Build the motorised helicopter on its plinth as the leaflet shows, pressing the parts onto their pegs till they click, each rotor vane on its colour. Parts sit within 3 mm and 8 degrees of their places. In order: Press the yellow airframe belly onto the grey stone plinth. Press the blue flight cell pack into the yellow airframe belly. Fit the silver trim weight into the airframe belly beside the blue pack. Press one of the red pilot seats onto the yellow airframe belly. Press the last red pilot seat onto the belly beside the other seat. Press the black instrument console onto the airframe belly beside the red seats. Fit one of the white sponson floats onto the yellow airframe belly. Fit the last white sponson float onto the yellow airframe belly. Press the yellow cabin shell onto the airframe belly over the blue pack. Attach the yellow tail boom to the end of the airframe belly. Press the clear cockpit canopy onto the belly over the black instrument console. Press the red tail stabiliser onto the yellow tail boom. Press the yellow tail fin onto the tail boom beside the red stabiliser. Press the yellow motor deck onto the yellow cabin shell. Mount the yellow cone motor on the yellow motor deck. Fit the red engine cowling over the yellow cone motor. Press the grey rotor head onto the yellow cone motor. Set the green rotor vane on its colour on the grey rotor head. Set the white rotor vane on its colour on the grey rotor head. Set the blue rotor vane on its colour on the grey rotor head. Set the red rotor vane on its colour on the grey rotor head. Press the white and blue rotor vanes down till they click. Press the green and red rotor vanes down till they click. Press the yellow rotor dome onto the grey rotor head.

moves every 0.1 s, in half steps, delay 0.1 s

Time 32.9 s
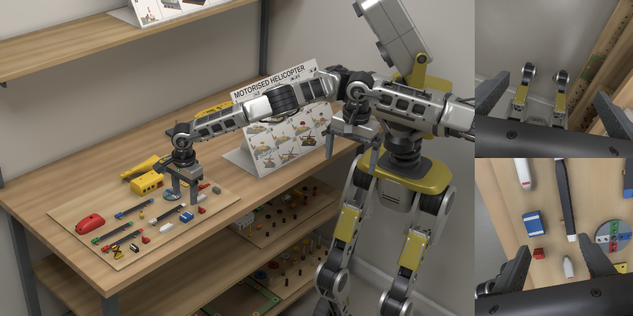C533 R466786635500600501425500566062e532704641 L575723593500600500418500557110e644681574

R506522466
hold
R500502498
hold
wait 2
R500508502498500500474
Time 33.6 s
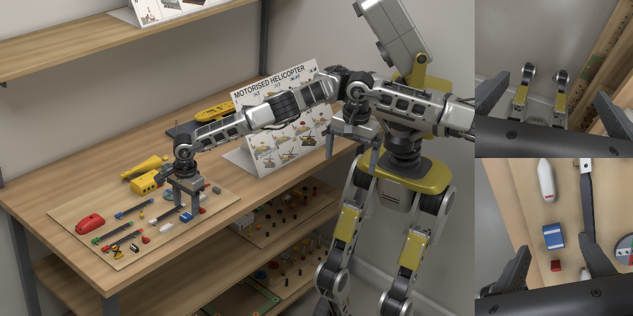C533 R467790629500600501425500566062e533708639 L575723593500600500418500557110e644681574

R500518502
R500530500
R500536498
R500528500
hold
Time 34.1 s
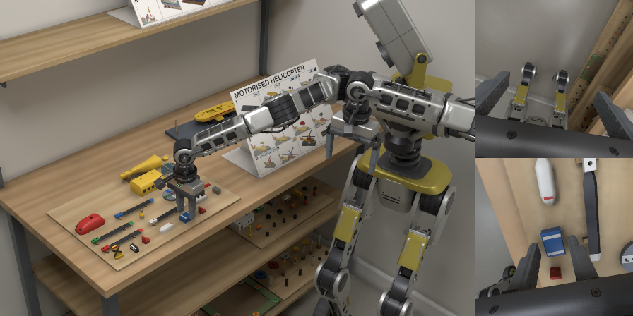C533 R467795629500600500425500566036e532711640 L575723593500600500418500557110e644681574

hold
hold
R500500500500500500464
hold
hold
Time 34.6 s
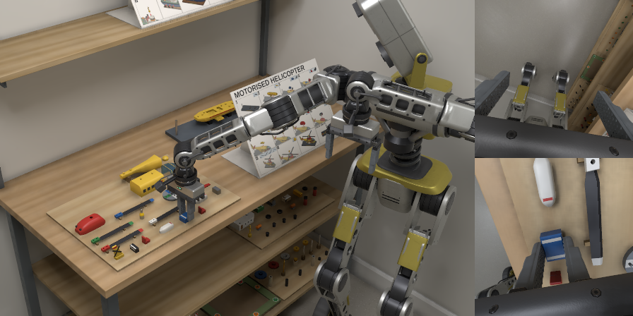C533 R467797629500600500425500566025e532712640 L575723593500600500418500557110e644681574

hold
R500496500
R500490500
R500482500
R500476500
R498470510500508500500
R494466528500518500500
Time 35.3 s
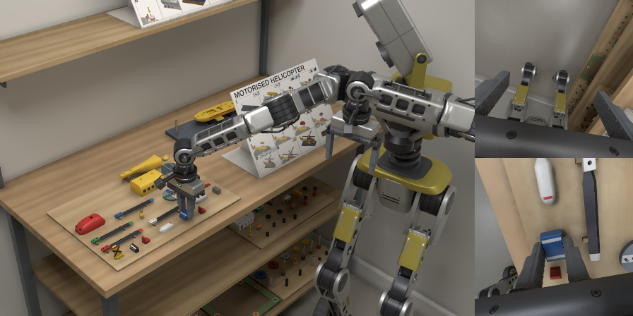C533 R467794629500600500425500566025e532710639 L575723593500600500418500557110e644681574

R490466552500532500500
R483470574500544500500
R481474596500558500500
R481478614500570500500
R483478626500578500500
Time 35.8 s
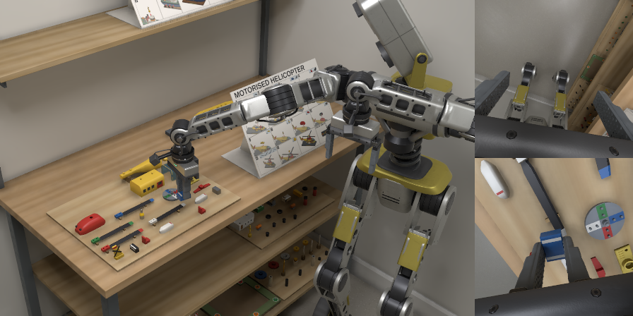C533 R463785645500600499451500587025e530703642 L575723593500600500418500557110e644681574

R485478630502580500500
R489482628502580500500
R493488626500580500500
R497494628500580500500
R501496626500580500500
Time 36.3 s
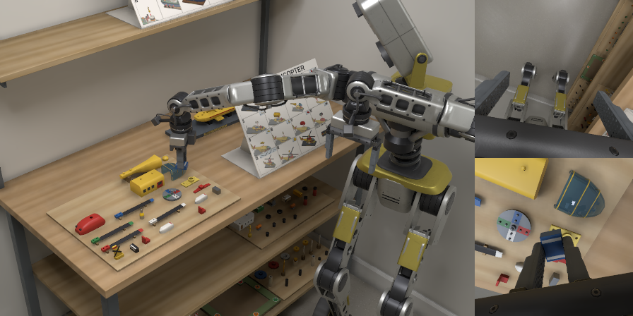C533 R460780679500600500522500598025e522700652 L575723593500600500418500557110e644681574

R505496626502578500500
R509494626502578500500
R513494626500580500500
R517494626500580500500
R519494624500580500500
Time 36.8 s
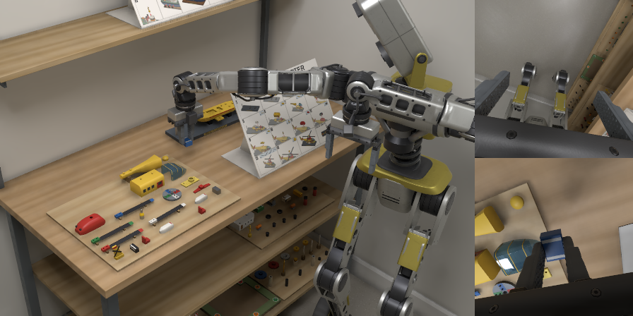C533 R461779713500600500582500557025e513701667 L575723593500600500418500557110e644681574

R523494624500580500500
R527496624500580500500
R531496624502578500500
R537496622502578500500
R539498622500580500500
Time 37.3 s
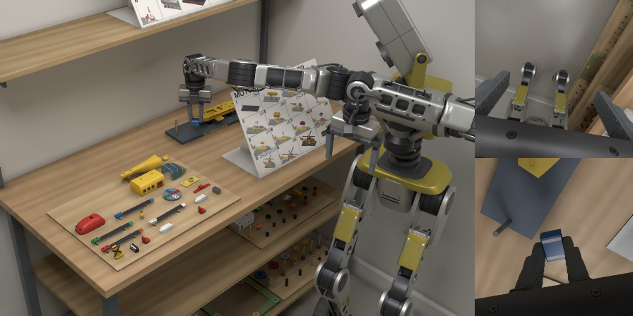C533 R468778746500600500599500486025e506705687 L575723593500600500418500557110e644681574

R539500612500574500500
R535500596500562500500
R529506572500548502500
R522516552502536502500
R512526532502522500500
